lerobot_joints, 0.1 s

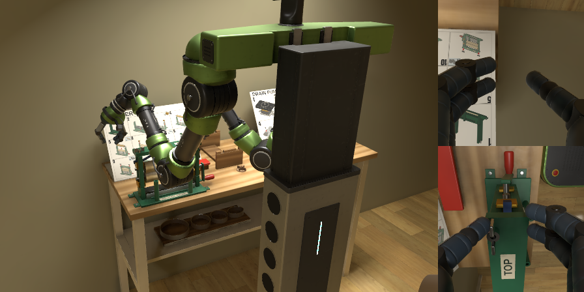R joints -39 27 115 -21 -108 -159, 492 66 237, -4 0 -100, -100 -9 4, 35, tips 0 -29 146, 12 22 146, -12 23 147. L joints 10 26 110 -43 -102 -117, 609 400 231, 32 11 -94, 0 99 12, 30, tips 0 24 146, 12 -23 147, -12 -23 147. Torso joints 611. Base. Camera -869 689 840, 81 -43 -40, -46 -89 1
{"right_j1.pos": -38.9, "right_j2.pos": 27.2, "right_j3.pos": 114.9, "right_j4.pos": -20.7, "right_j5.pos": -107.8, "right_j6.pos": -158.6, "right_grip.pos": 28, "right_thumb_x.pos": 0.0, "right_thumb_y.pos": -29.0, "right_thumb_z.pos": 146.4, "right_index_x.pos": 11.5, "right_index_y.pos": 22.4, "right_index_z.pos": 146.3, "right_middle_x.pos": -11.5, "right_middle_y.pos": 23.1, "right_middle_z.pos": 146.7, "left_j1.pos": 10.4, "left_j2.pos": 26.0, "left_j3.pos": 110.5, "left_j4.pos": -43.3, "left_j5.pos": -102.2, "left_j6.pos": -117.3, "left_grip.pos": 23, "left_thumb_x.pos": 0.0, "left_thumb_y.pos": 23.8, "left_thumb_z.pos": 145.7, "left_index_x.pos": 11.5, "left_index_y.pos": -22.9, "left_index_z.pos": 146.6, "left_middle_x.pos": -11.5, "left_middle_y.pos": -22.7, "left_middle_z.pos": 146.7, "t1.pos": 611.5, "forward.pos": 0.0, "left.pos": 0.0, "turn_left.pos": 0.0}

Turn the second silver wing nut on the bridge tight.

{"right_j1.pos": -41.3, "right_j2.pos": 26.4, "right_j3.pos": 116.3, "right_j4.pos": -22.4, "right_j5.pos": -109.1, "right_j6.pos": -157.5, "right_grip.pos": 25, "right_thumb_x.pos": 0.0, "right_thumb_y.pos": -26.0, "right_thumb_z.pos": 146.0, "right_index_x.pos": 11.5, "right_index_y.pos": 22.2, "right_index_z.pos": 146.2, "right_middle_x.pos": -11.5, "right_middle_y.pos": 22.9, "right_middle_z.pos": 146.0, "left_j1.pos": 10.4, "left_j2.pos": 26.0, "left_j3.pos": 110.5, "left_j4.pos": -43.2, "left_j5.pos": -102.2, "left_j6.pos": -117.3, "left_grip.pos": 23, "left_thumb_x.pos": 0.0, "left_thumb_y.pos": 23.8, "left_thumb_z.pos": 145.8, "left_index_x.pos": 11.5, "left_index_y.pos": -23.3, "left_index_z.pos": 146.5, "left_middle_x.pos": -11.5, "left_middle_y.pos": -22.3, "left_middle_z.pos": 146.6, "t1.pos": 611.5, "forward.pos": 0.0, "left.pos": 0.0, "turn_left.pos": 0.0}
